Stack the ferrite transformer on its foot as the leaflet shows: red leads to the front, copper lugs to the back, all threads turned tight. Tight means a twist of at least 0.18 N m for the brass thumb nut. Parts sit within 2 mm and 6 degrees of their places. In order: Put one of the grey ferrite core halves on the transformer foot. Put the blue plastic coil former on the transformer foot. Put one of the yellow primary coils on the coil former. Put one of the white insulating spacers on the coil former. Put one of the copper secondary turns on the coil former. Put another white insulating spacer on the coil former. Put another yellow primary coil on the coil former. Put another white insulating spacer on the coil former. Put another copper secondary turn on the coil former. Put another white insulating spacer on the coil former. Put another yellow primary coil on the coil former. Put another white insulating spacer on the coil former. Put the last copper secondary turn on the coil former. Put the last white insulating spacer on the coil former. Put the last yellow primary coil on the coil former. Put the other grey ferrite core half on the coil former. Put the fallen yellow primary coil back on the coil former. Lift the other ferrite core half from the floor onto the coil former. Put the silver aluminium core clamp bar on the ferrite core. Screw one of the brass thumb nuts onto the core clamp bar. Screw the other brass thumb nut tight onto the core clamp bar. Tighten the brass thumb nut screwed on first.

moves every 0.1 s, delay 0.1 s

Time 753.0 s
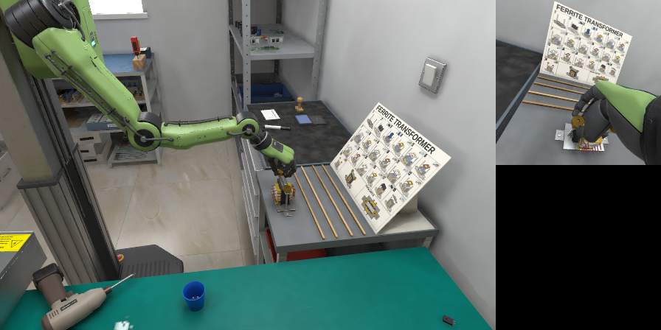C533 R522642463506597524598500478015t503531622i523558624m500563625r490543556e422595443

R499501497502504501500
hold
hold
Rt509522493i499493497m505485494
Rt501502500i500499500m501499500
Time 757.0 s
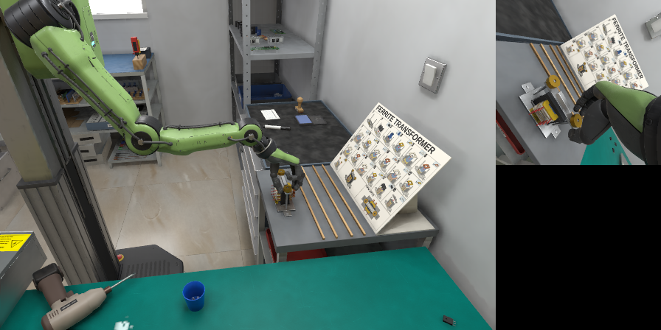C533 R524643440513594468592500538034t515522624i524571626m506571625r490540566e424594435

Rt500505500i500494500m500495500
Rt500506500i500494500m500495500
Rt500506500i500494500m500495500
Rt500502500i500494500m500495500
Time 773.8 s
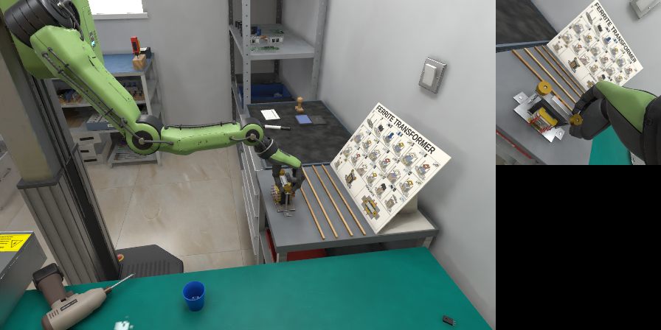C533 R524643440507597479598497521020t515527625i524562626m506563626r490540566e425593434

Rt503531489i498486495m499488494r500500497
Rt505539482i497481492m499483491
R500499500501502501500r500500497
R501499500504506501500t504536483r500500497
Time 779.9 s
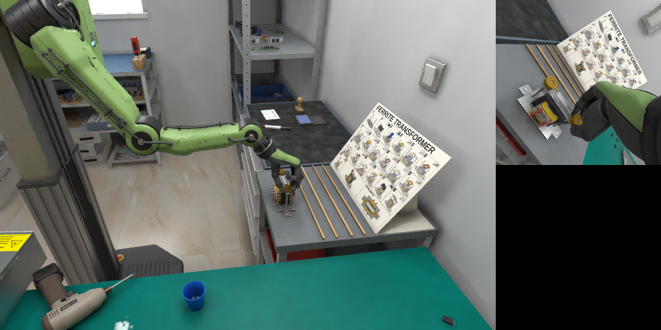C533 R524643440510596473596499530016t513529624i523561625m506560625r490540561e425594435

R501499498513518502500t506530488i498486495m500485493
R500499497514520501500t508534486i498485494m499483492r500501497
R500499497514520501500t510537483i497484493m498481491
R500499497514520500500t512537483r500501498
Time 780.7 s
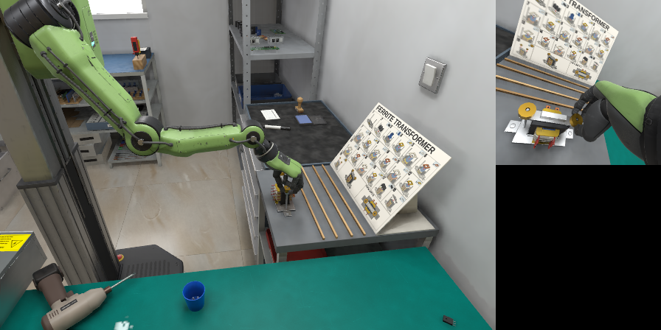C533 R524643439504599511596499472011t507533622i526560625m505557624r490542556e425593432

R500499500509513498500
R500499501507510499500i494481491
R500499501505507499500t518533485i494480491
R501499502
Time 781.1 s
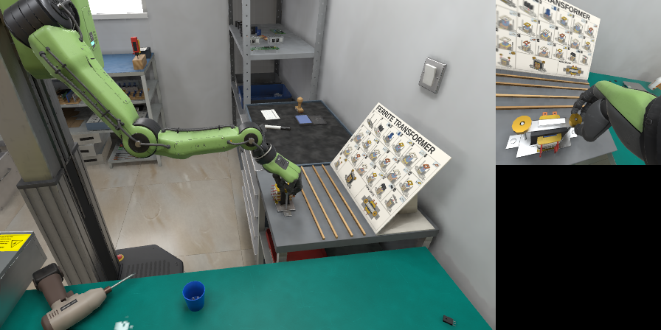C533 R524643439508598520591501459011t507533622i526561625m505557624r490543556e424594431

Rt519533484
hold
Rt521533484i494479490
Rt512518495i496489496m500493497
Rt499500500i499500500m500499500
Rt499499500i499502500m500501500
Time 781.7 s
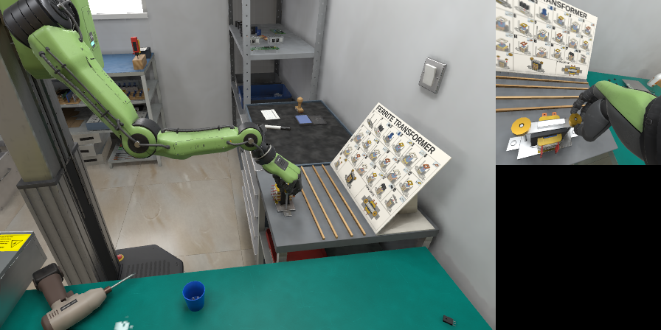C533 R524643439508597521591501458012t507532623i527561625m505558624r490543556e424594431

Rt501498500i500503500m500502500
Rt502497500i500504500m500503500
Rt504493500i500508500m500509500r500499502
Rt508490501i499508500m501512500r500499505
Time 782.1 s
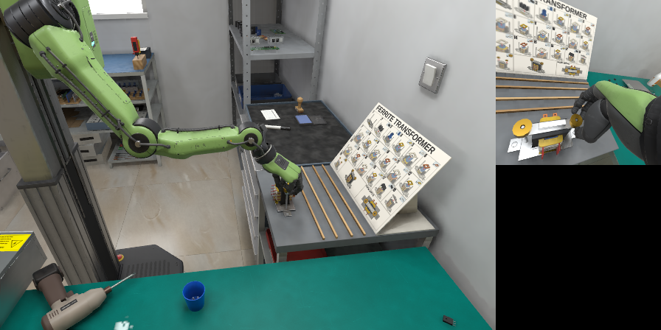C533 R524643439509597521590501457022t507527623i526566625m505563624r490542556e424594431

Rt508492501i498505500m501512500r500499506
Rt505497501m501505501r500499506
Rm500500501r500499505
R499500500497496500500i499500500r500499504
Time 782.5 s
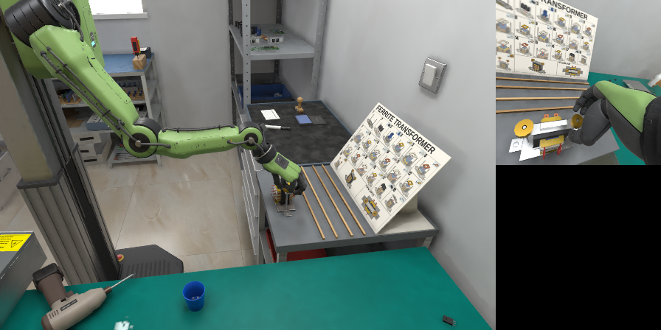C533 R525643440509597521591501458037t514521624i525571625m506573625r490541564e424594431

R498501501493490500500
R498501504488482500500
R499501505483476500500
R499500505480472500500
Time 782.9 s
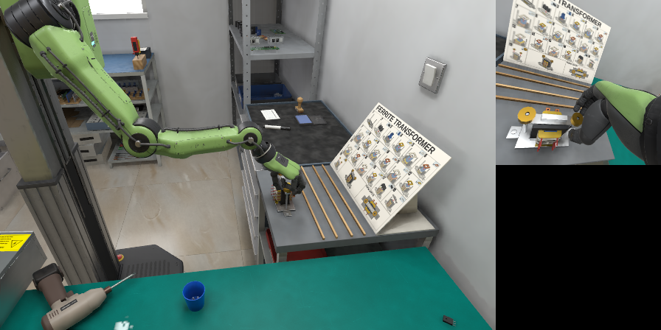C533 R524643440505600506598496481036t514521624i524571625m506572625r490540566e424594432

R499500504479471500500
R500500504479472500500
R501500503480474500500
R501499502484479499500
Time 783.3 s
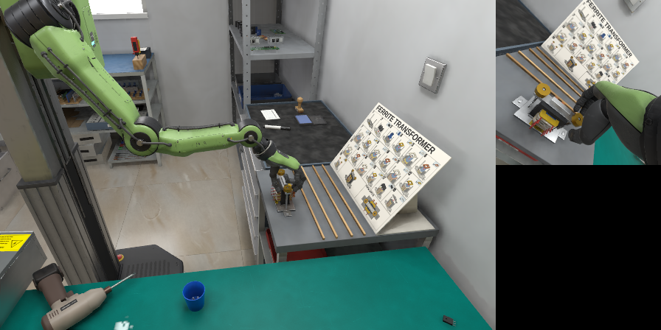C533 R524643440509597477597497524036t514521624i524571625m506572625r490540566e424594434

R501499502489486499500
R500500501494492500500
R500500500497497500500
hold
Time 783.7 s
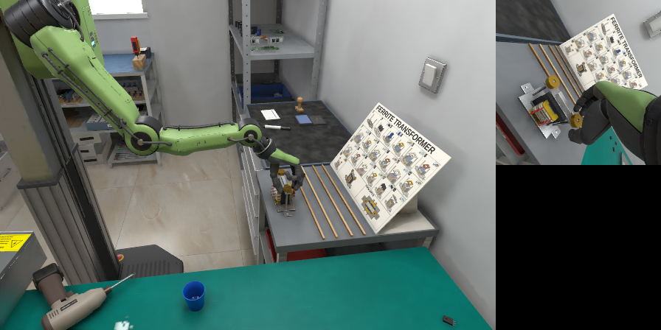C533 R524643440514594468593500538036t514521624i524571625m506572625r490540566e424594435

R500500501500500500500
hold
Rt501504500i500496500m500495500
hold
Ri500496500m500495500
Rt500503500i500496500m500495500
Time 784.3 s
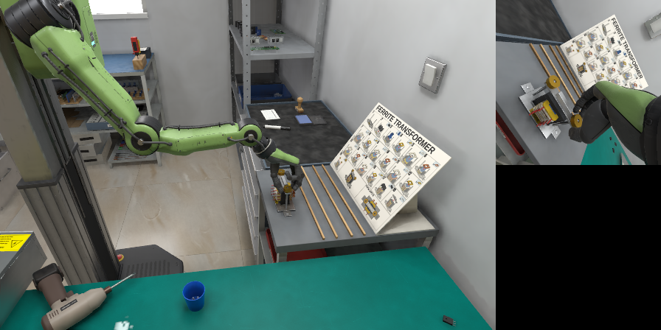C533 R524643440514594468593500538028t515525624i524568625m506567625r490540566e424594435

Ri500496500m500495500
Rt500503500i500496500m500495500
Rt500503500i500496500m500495500
Rt500503500i500496500m500500499
Rt500501500i499500500m500499499
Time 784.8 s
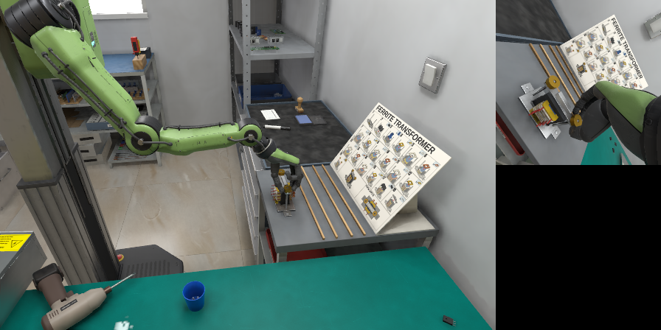C533 R524643440514594468593499538021t515527624i524562626m506563625r490540566e424594435

Rt501514497i499494498m500492497r500500499
Rt502525491i498488495m500486494r500500497
Rt503526490i498487495m499486494
R500499500502502500500t503526491i498486496m499485494r500500497
R500499499504506501500r500500497
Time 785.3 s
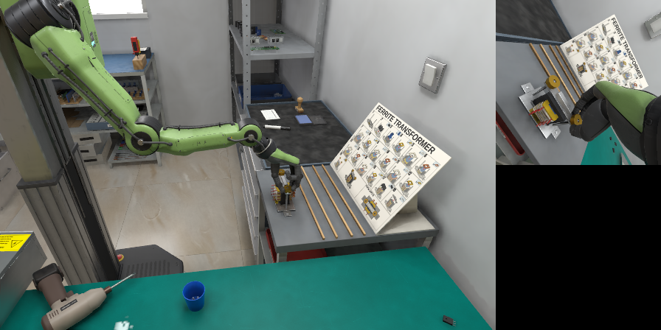C533 R524643440513594468593499537017t515530624i524562625m506561625r490540563e424594435

R501499498508511502500t503527489i498486495m500485493
R501499498511515502500t504531487i497485494m499483492r500500497
R501499497513518502500t506535485i496483493m499482491
R501499497514520501500t507536483i496483493m499481490r500501497
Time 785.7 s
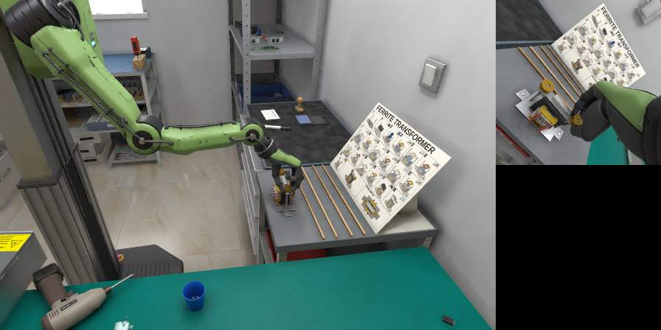C533 R524643440506598479598498520016t512530624i525560625m505560625r490540560e426593434

R501499496514520501500t509536483
R500499497514520500500t511536483r500501498
R500499496514520499500
R500499496514520499500
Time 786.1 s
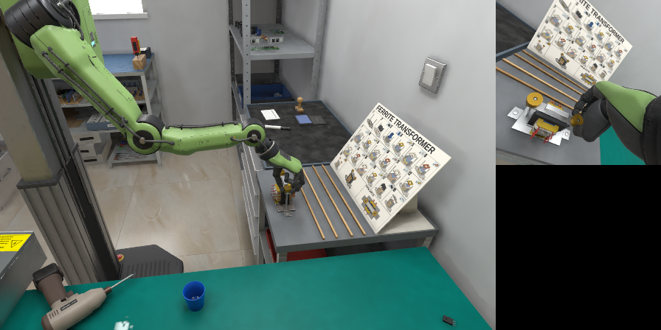C533 R524643440502600499599497490014t508531623i524559625m504560625r490541557e426593433

R499499497513518499500t515535484r500501499
R500499499511516499500i496481492m502485492
R500499499509513499500
R500499500507510499500
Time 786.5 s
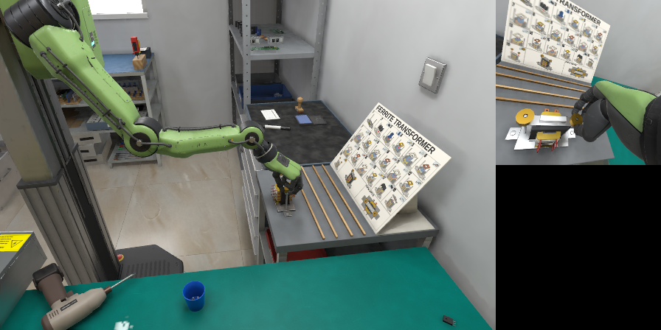C533 R524643439506599516594500465012t508532622i525561625m505558624r490542556e425594431

R500499501505507499500t517534484i496479491r500501500
hold
hold
Rt518534484i492479490
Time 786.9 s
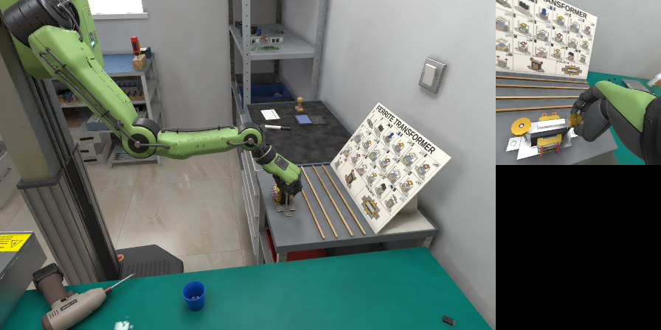C533 R524643438508597521590502457011t509533622i528560625m507558624r490543556e424594431

hold
Rt510518494i496488496m499492497
Rt499501499i505496499m500501500
Rt499499500i506499500m500503501
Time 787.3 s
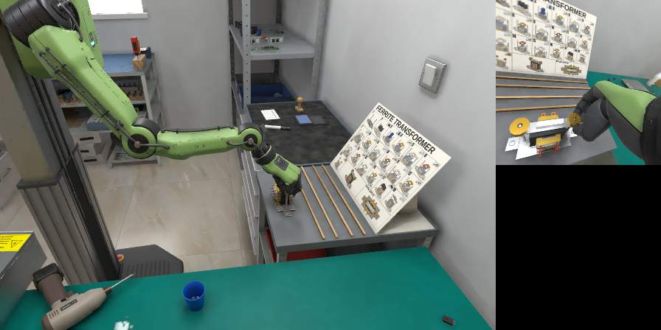C533 R524643438508597521590502457012t510532623i523562626m507556623r490543556e424594430

Rt499498499i503501499m500505500
Rt501498500i502503499m500505500
Rt503493501i501509500m501509501r500499502
Rt506490501i498509500m500512501r500499505
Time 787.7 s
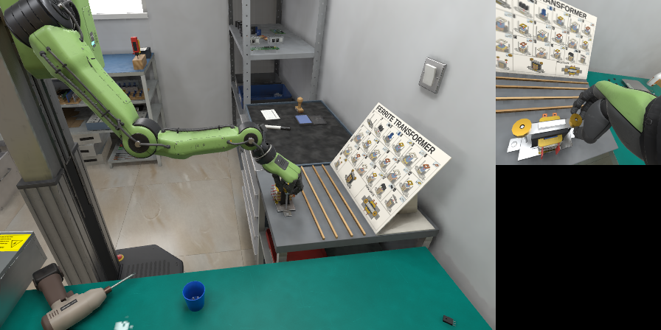C533 R524643439508597521590502457020t508528623i528564625m506562624r490543556e424594431

Rt507492501m500512501r500499505
Rt504497501i496503500m499505501r500499505
R500500499t502501501m500500501r500499505
R499500500497496500500r500498504
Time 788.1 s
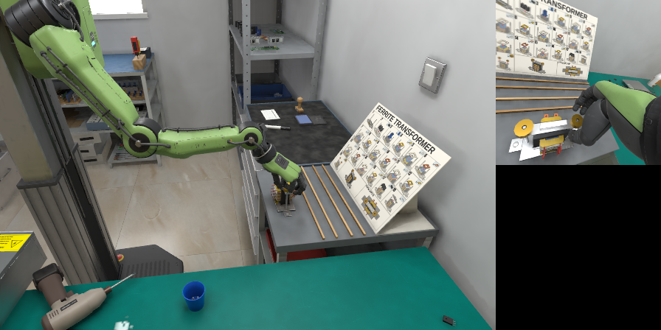C533 R525643440508597521591501458038t515520624i525572625m506574625r490542562e424594431

R499501502493490500500i499500500m500498500r500499503
R499501504488482501500
R500500505482475501500
R500500505480473501500
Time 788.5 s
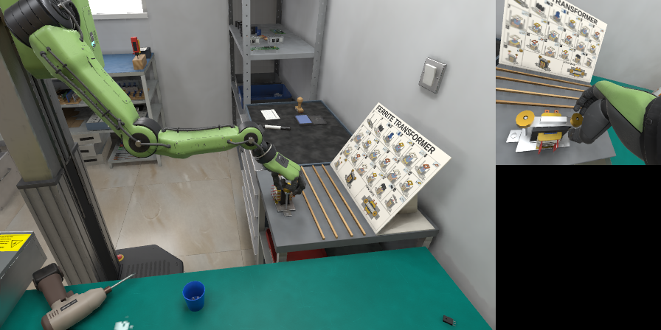C533 R524643440505600509597497476036t515521624i524572625m506572626r490540566e425594432

R500500504481474501500
R501499503484478501500
R501499502489485500500
R501499501494491500500
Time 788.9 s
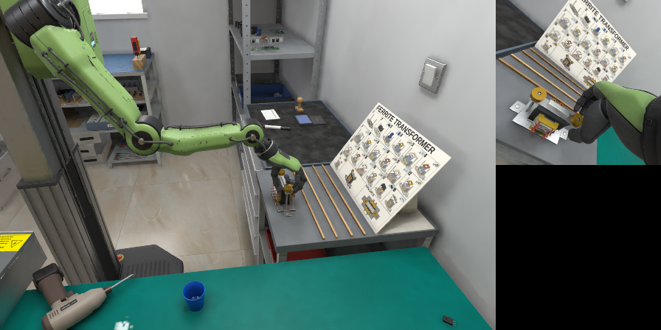C533 R524643440505599484599497512036t515521625i524572625m506572626r490540566e426593434

R500500500497496500500
hold
hold
hold
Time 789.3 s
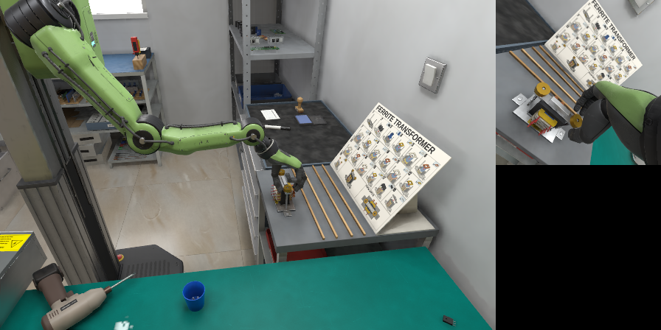C533 R524643440506598481598498518036t515521625i524572625m506572626r490540566e426593434

Rt500505500i500496500m500494500
hold
Rt500505500i500496500m500494500
Rt500505500i500496500m500494500
Rt500505500i500496500m500494500
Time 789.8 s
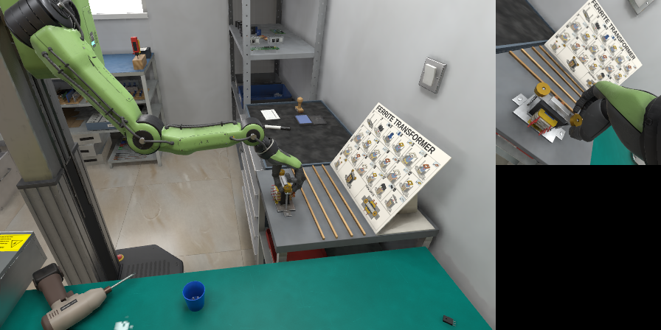C533 R524643440506598481598498518024t515527625i524567625m506564626r490540566e426593434

Rt500500499i500496501m500494500
Ri500496500m500499499
Rt500499500i500495500
Ri500494500
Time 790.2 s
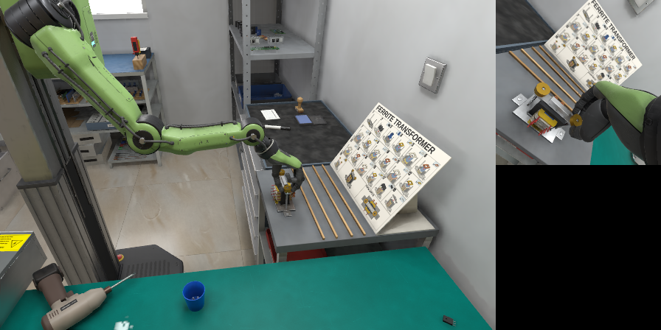C533 R525643440506598481598498518021t515526624i524563626m506562626r490540566e426593434

Rt501507499i499496499m500495499
Rt502521494i498490496m499488496r500500498
Rt504533487i497484493m499483492r500500497
R499500500502502500500t504532487i498483493
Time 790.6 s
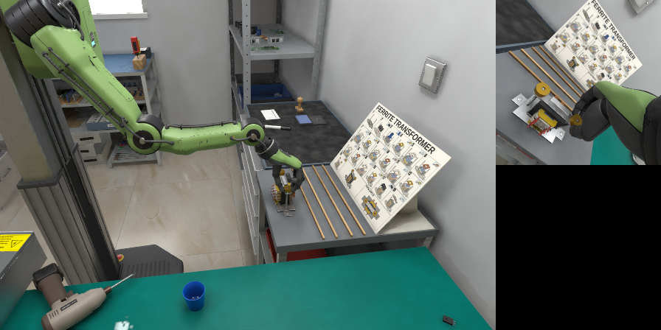C533 R525643440506598481598498518017t515529624i523561625m506560625r490540564e426593434

R499500501504506501500t503524491i498487495m499488494r500500497
R499499501507510501500t503525491m499487494r500500497
R500499500509513501500t504529488i497485494m499485492
R500500499510515500500t506532486i497483493m500483491r500500497
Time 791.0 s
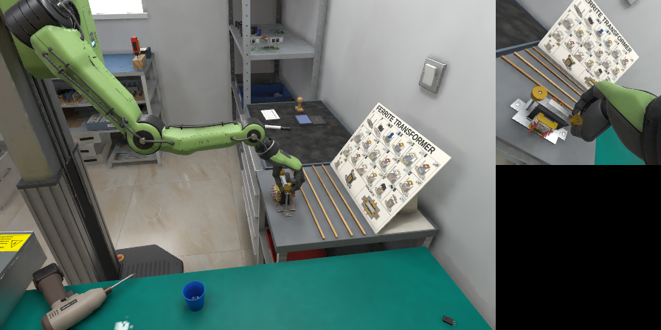C533 R524643440503599488600498507016t512529624i524561625m506560625r490540561e426593434

R499499499511516500500t508534485i497483493m500482491
R499499499511516500500m499482491r500501497
R499500500511516499500t510533485m496480490
R499500500511516499500
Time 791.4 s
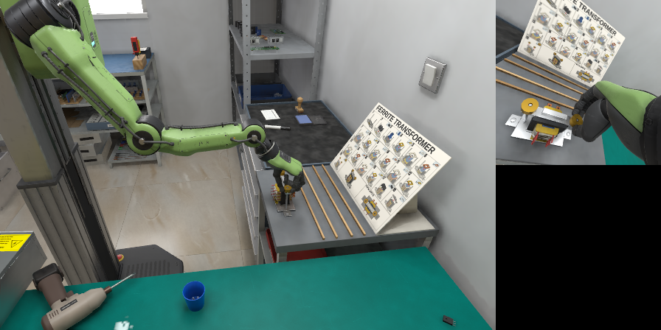C533 R524643440503600505598498482015t509530623i524560625m505561625r490541557e426593433

R499499499510515499500t513533485r500501499
R501499500509512499500t514531486i496481492m505488494
R501499500506509499500
R501499501504506499500m504487493r499501499
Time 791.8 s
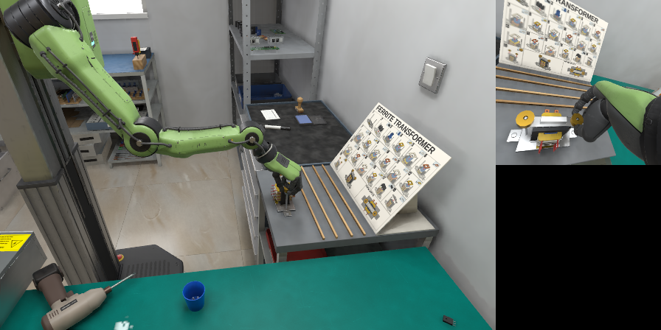C533 R524643439506598516594500465012t509532622i523562625m504557624r490542556e425593431

hold
hold
Rt515531486i497479491m500486493
hold
Rt508516495i498489496m500493497
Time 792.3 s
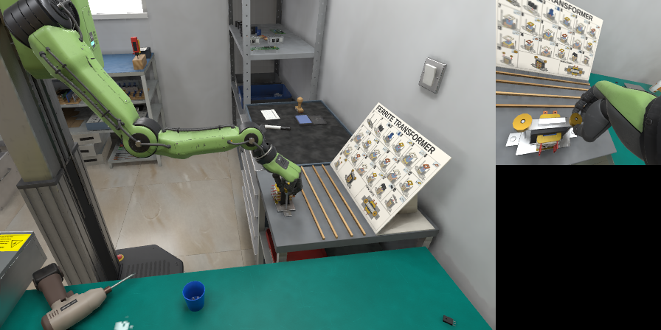C533 R524643439506598518593501463012t509532623i524562625m505557624r489543556e424594431

Rt499500500i499500500m501500500
Rt500498500i499502500m501502500
Rt501498500i499503500m501502500
Rt501497500i499504500m500503500
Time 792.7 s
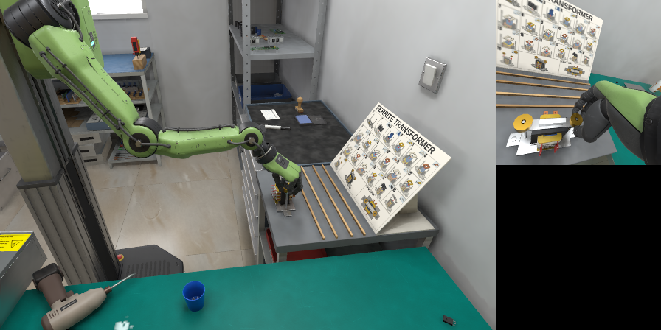C533 R524643439506598518593501462018t508530623i524564626m505560624r489543556e425594431

Rt503493501i499508500m500509501r500499502
Rt506491501m501512501r501498506
Rt505494501m502511500r501497507
Rt504498501m501504500r500498506
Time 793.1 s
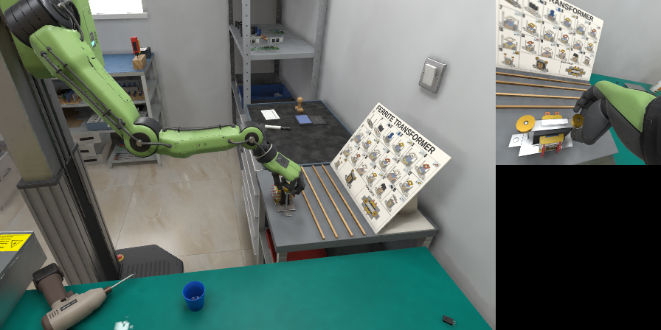C533 R525643440507598518593501462036t513521624i523572626m506572625r490541561e425594432

R500499499r500500504
R500500500498497500500r500500503
R499500501494491500500m500499500
R499500503488484501500
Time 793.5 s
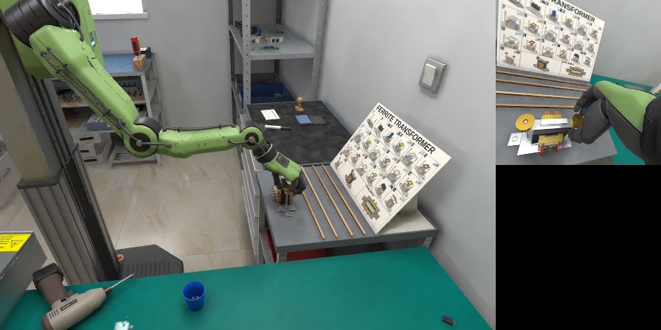C533 R524643440506599514595499468036t515521624i523572626m506572625r490540565e425594432

R499500504484477501500
R500500504482474501500
R500500503483476501500
R501499502486480500500
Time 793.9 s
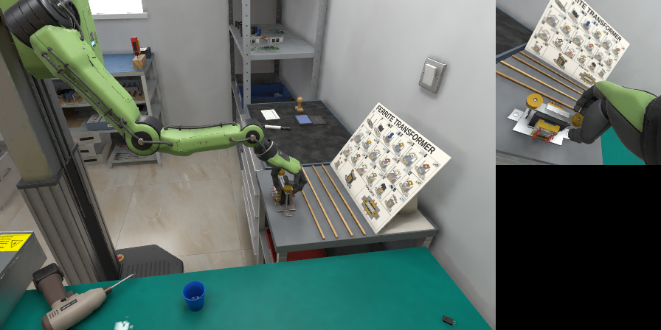C533 R524643440503600491600497503036t515521624i523572626m506572625r490540566e426593434

R501499502490486500500
R500500501494492500500i501500500
hold
hold
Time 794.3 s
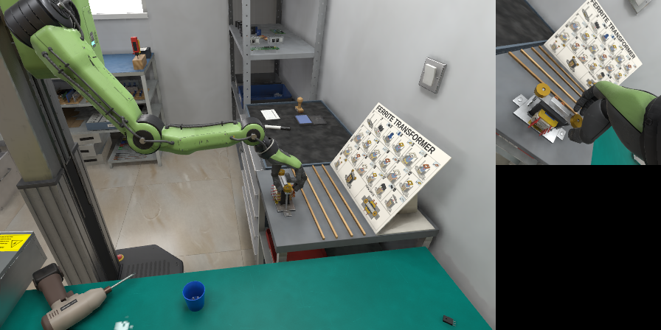C533 R524643440505598481598498517036t515521624i524572626m506572625r490540566e426593434

R500500500500500500500
hold
Rt500505500i500494500m500496501
hold
Rt500505500i500493500m500495500
Rt500505500i500493500m500494500
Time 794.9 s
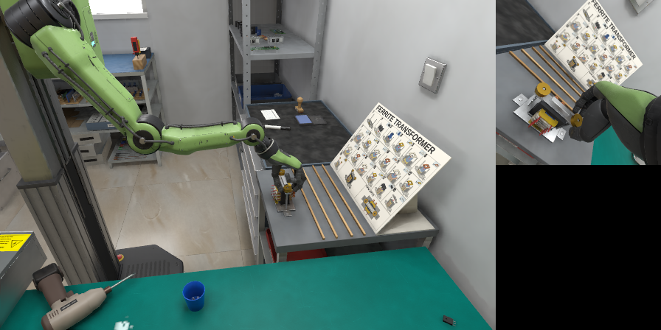C533 R524643440505598481598498518026t515526624i524566626m506568626r490540566e426593434

Rt500504500i500493500m500494500
Rt500499500i500493500m500495500
Ri499498499m500494499
Rt501509498i498494498m500496498
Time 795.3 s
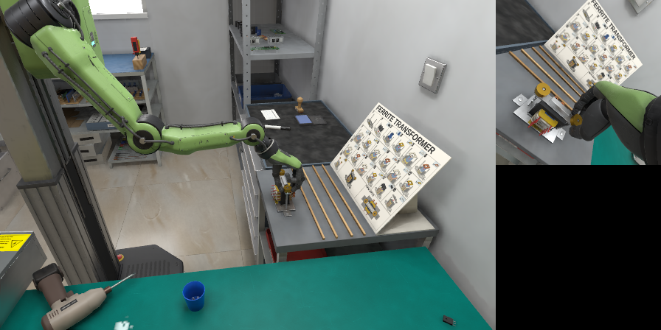C533 R525643440505598481598498518021t515526625i525561626m506562626r490540566e426593434

R499500500t502525492i497488495m500491495r500501498
Rt504536485i497481493m499486493r500500497
Rt504530489i497484494m499488494r500500497
Rt504526491m500488495r500500497
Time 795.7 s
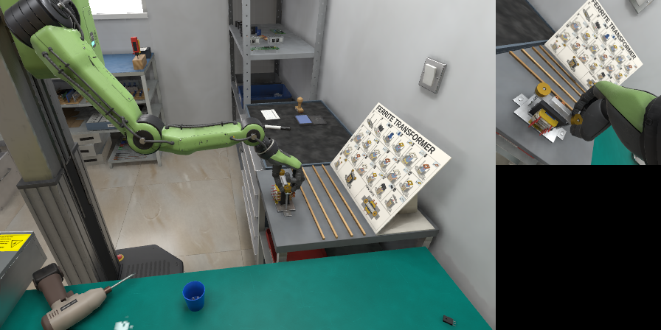C533 R524643440505598481598498518016t514530624i525560626m505562625r490540563e426593434

Ri497486495r500500497
Rt505530488i497484494m500486494r500500497
Rt505529489m499487494r500501497
R500499500502502500500t504526490i497486495m499488494r500501497
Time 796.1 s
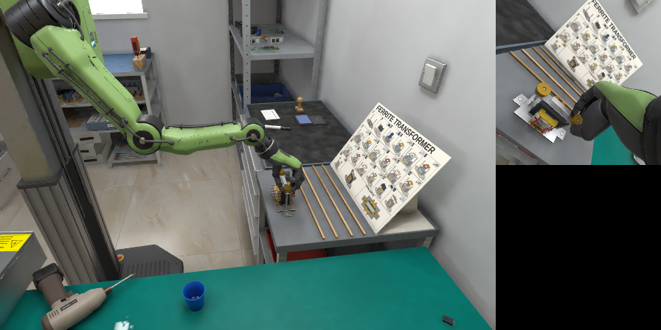C533 R524643440505598481598498518016t514530624i524560626m506562625r490541559e426593434

R501499500504506500500t504528489i497485494m500487494
R501499499506509500500t505531487i496483493m500485493r500501498
R501498499507510500500t507535484i496482492m500484492
R501499499506508500500t508536483i496481492m499483491r500501499
